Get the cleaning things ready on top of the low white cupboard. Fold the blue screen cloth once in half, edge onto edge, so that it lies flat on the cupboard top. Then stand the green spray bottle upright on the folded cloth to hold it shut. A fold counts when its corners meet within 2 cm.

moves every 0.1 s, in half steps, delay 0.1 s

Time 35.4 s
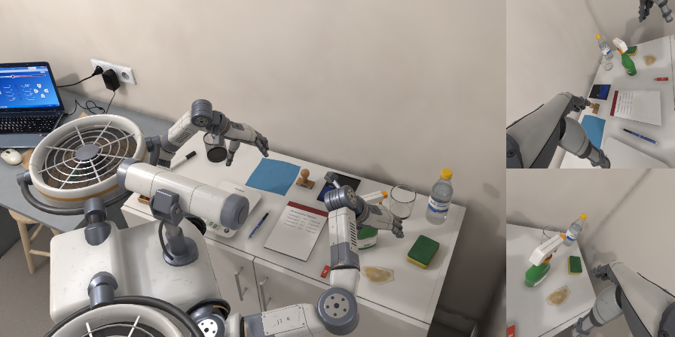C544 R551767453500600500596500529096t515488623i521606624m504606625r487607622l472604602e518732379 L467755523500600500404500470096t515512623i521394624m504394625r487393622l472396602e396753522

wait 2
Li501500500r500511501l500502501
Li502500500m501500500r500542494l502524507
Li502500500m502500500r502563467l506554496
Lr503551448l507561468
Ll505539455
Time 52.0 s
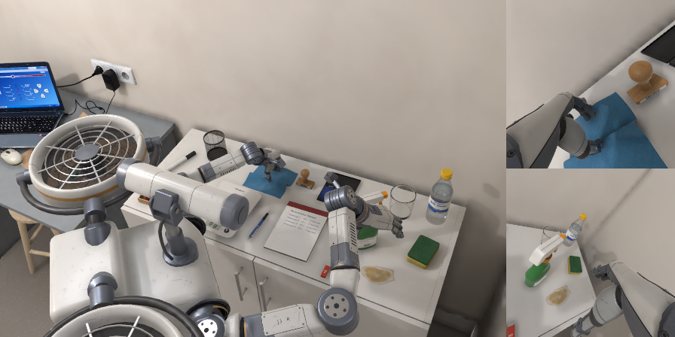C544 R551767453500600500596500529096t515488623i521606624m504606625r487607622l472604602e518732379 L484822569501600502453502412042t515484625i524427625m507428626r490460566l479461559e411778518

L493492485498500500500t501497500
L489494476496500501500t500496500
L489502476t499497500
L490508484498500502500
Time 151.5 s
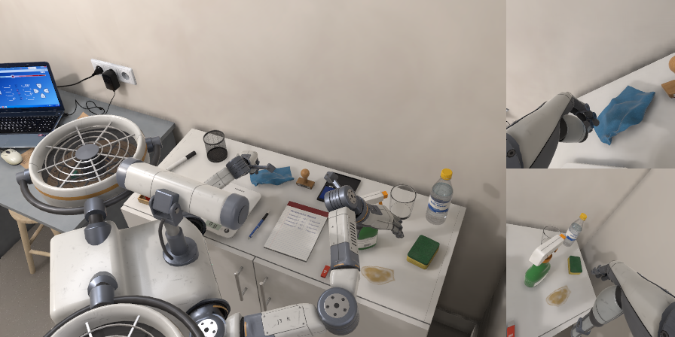C544 R551767453500600500596500529096t515488623i521606624m504606625r487607622l472604602e518732379 L466813564503598520487521403000t517444618i524449624m506457618r490457556l478458551e404793502

Lt498507502i500501501m500491506
L502500498496492501500t498510502i501499501m500489506r500501501l500501501
L505500497490484500500t497517504i501494502m500484507r500504505l501502503
L507502496487478499500t497522504i502490502m500482507r500503511l501503506
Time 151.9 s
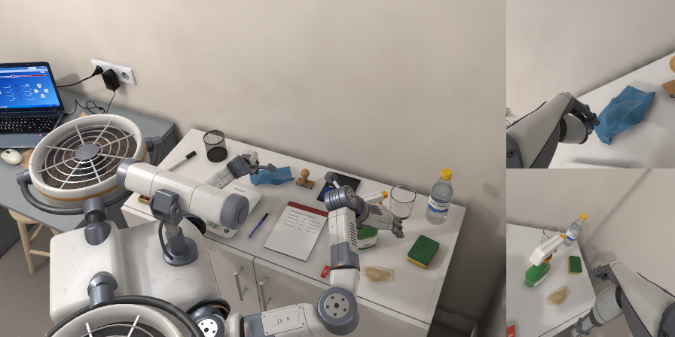C544 R551767453500600500596500529096t515488623i521606624m504606625r487607622l472604602e518732379 L467814563502598518491519402000t516446618i525449625m505458618r490457555l478458550e407793503

L507502496485474499500t496523505i502489503m499482508l501503509
L509502494484474499500t495521503i502491501m499482506r500500506
L509500496484474499500t499510501i499494500m500491501
L507502496486478501500i499496499m501494500r500500501
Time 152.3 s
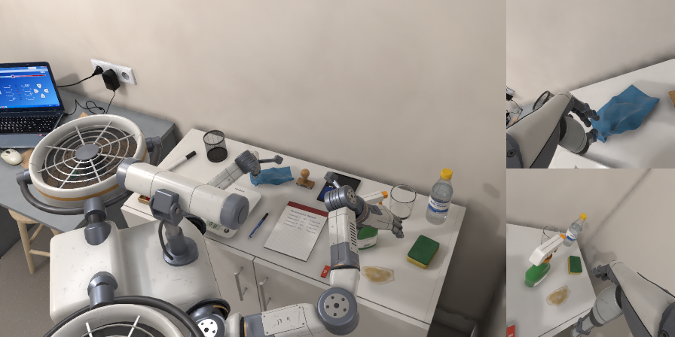C544 R551767453500600500596500529096t515488623i521606624m504606625r487607622l472604602e518732379 L469814562501600509507509401014t513468622i527438628m504440625r490460565l479461558e414794505

L505502497488482501500t501502501i498497499
L504500497494488499500t501501501m501499500
L502500500t501500501i499500499
Lt501500501i499500499
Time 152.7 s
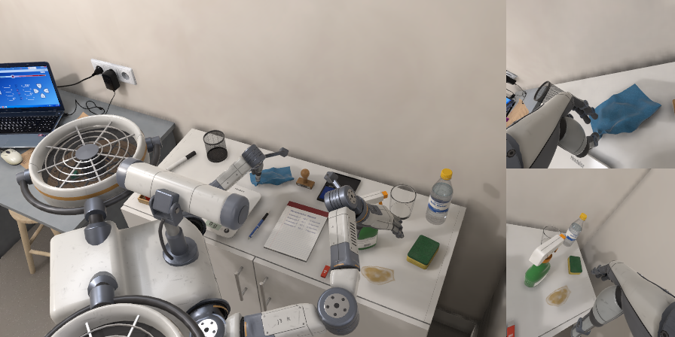C544 R551767453500600500596500529096t515488623i521606624m504606625r487607622l472604602e518732379 L470814561500600500520500402023t513472622i525434627m505434625r490460566l479461560e420793507

hold
L500502500t501501501i499499499m501499500
L501508496
L500516492
L502522491
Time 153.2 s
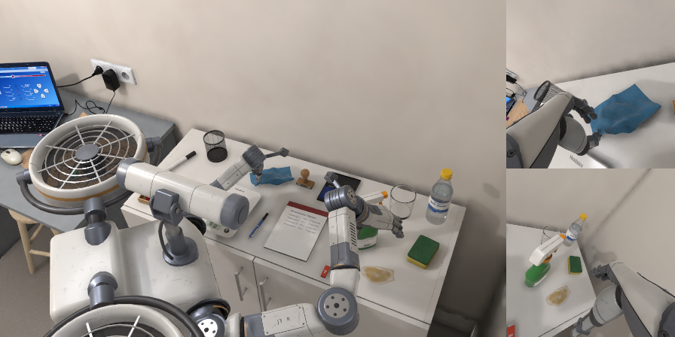C544 R551767453500600500596500529096t515488623i521606624m504606625r487607622l472604602e518732379 L470815561500600500520500402024t514473624i524434625m506433625r490460566l479461560e420794507

L503526493
L501524496
L500522498e493502497
L500516500
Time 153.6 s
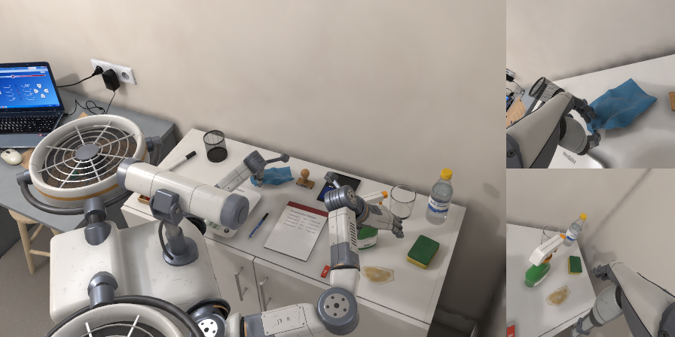C544 R551767453500600500596500529096t515488623i521606624m504606625r487607622l472604602e518732379 L470820559500600500520500402025t515473624i524434625m507433625r490460566l479461560e419796505

L500510500
L500506500
hold
Li500499500
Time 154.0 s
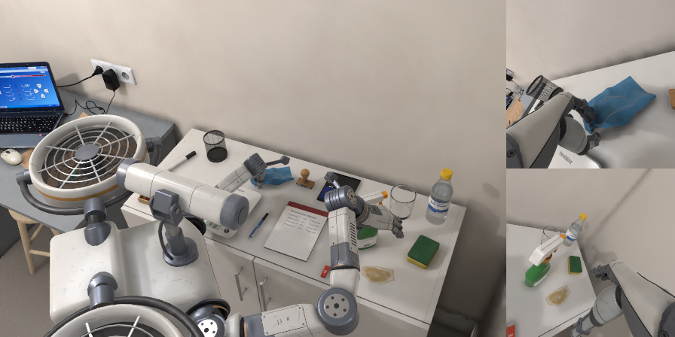C544 R551767453500600500596500529096t515488623i521606624m504606625r487607622l472604602e518732379 L470822559500600501520500402025t514473624i524434625m507433625r490460566l479461560e418796504

Lt501494499i499502500m500503499r500500499l500500499
Lt502487497i499506499m499506498r500500497l500499498
L500506500t502479493i499510497m499510496l501500497
Lt502482494i499509497m499509497r500500497l501499497
Lt500496500i500502500m500503500r500500497
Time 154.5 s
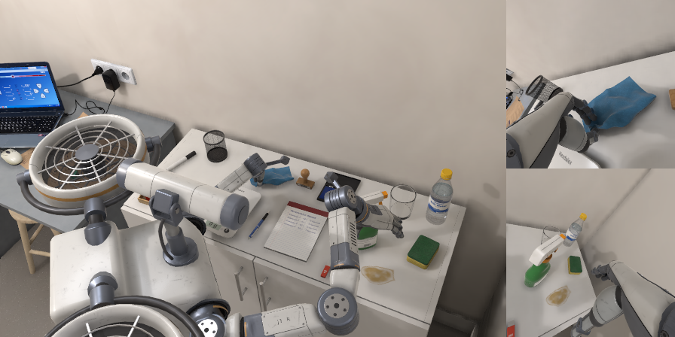C544 R551768453500600500596500529096t515488623i521606624m504606625r487607622l472604602e518732379 L470822559500600500520500402002t516458620i523441623m506441622r490460563l479461557e418796504

Lt499507504i500497502m500497502r500500497l501499498
Lt500503502i500500501m500499501r500500497l500500498
Lt500502501r500500497l500500498
Lt500497499i500501500m500503500l500500498
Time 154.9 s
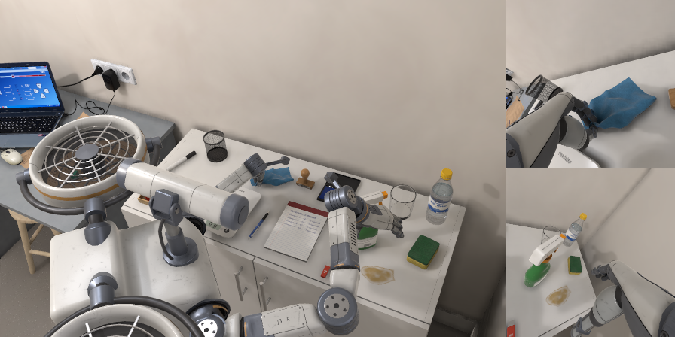C544 R551767453500600500596500529096t515488623i521606624m504606625r487607622l472604602e518732379 L471822559500600501520500402003t516460622i523442623m506441623r490460560l479460555e418796504

Lr500499497l500499498
L500504502t500492497i500504499m500505499r499499499
Lt501488495i499507498m500506497r499499499l500499499
Lt502480490i499511496m500510495r499498499l500499499
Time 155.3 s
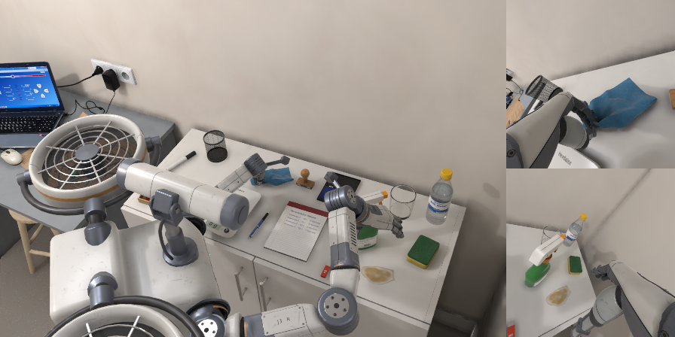C544 R551767453500600500596500529096t515488623i521606624m504606625r487607622l472604602e518732379 L471822560500600501520501402000t516457621i523444623m506445623r490459557l479459552e419796504

Lt503479489i498512496m500509495
L498504500t503477488m499510495
Li498513495
L498504502t503476488i498514495m499511495
hold
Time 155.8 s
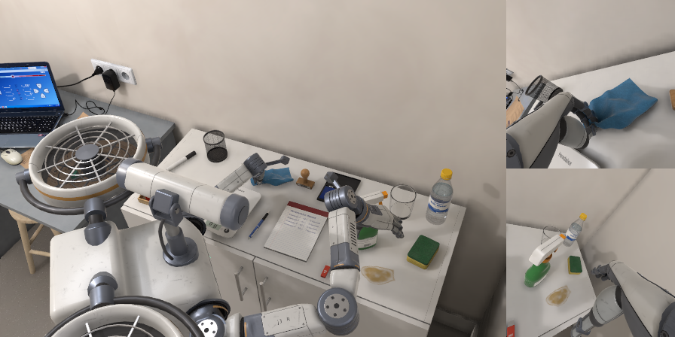C544 R551767453500600500596500529096t515488623i521606624m504606625r487607622l472604602e518732379 L470822560501600501520501402000t516457621i523444624m505448622r490457556l478458551e418796504

L500500500500500502500t503475487
L500496498t503474487i497515494m499511495
L500488500504502501500
L500480502511506502500
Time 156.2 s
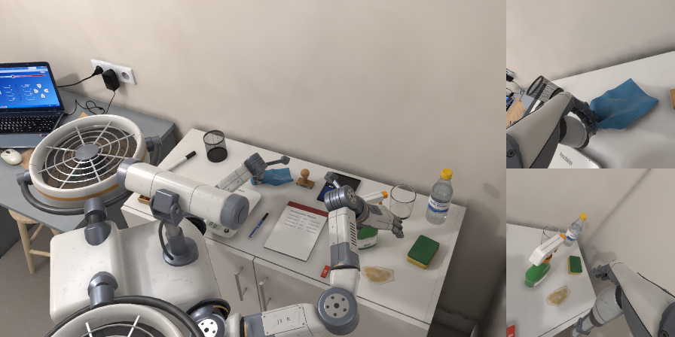C544 R551768453500600500596500529096t515488623i521606624m504606625r487607622l472604602e518732379 L470822560500600501520501402000t517456621i525445625m505449623r490457556l478458551e419795505

L501476504515510503500t502474486i495516493m501511494
L501476504517512503500
L499478504517512503500
L499482504515512501500t502476487m502506496
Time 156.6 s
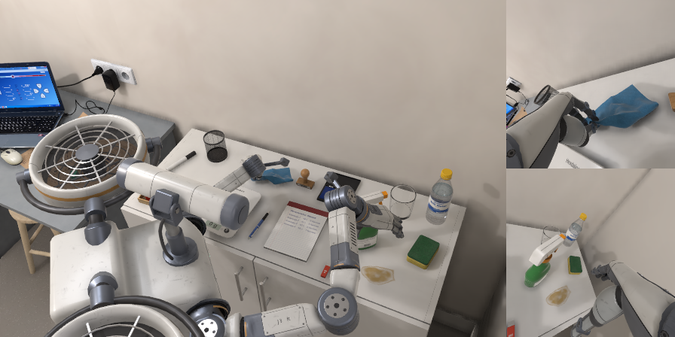C544 R551767453500600500596500529096t515488623i521606624m504606625r487607622l472604602e518732379 L470817561498599513513513402000t517454621i525443625m503453621r490457556l478458551e416795505

L499488504511508502500i495518492
hold
Lm502507496
hold
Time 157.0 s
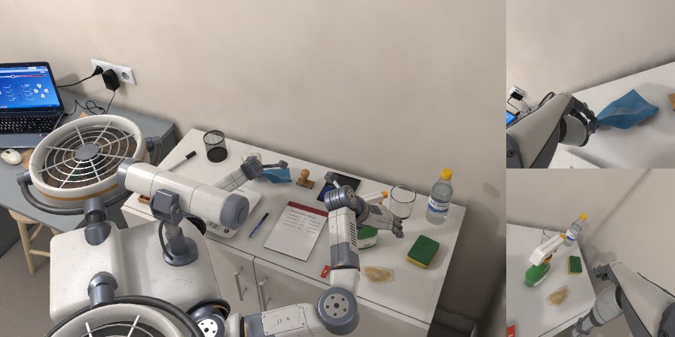C544 R551767453500600500596500529096t515488623i521606624m504606625r487607622l472604602e518732379 L470814562498598519508519402000t516453621i521442626m503452621r490457556l478458551e413794505

hold
L500490508510508500500
L499478516520516500500
L499472523522522499500
L501470526522524499500
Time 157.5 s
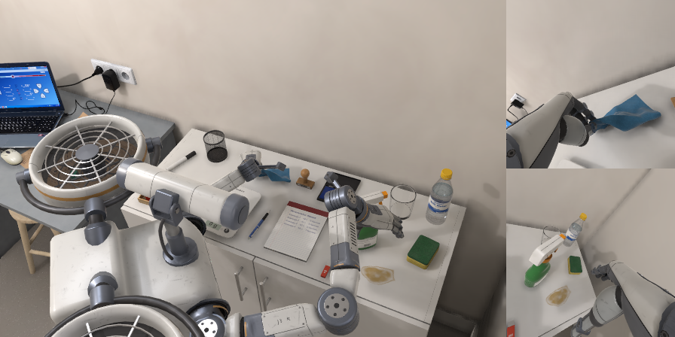C544 R551767453500600500596500529096t515488623i521606624m504606625r487607622l472604602e518732379 L470811565500596528501528404000t516453621i520441626m503452622r490457556l478458551e410793505

L506472527520524500500
L505474525520522498500
L505482523516522497500
L504488520510520498500
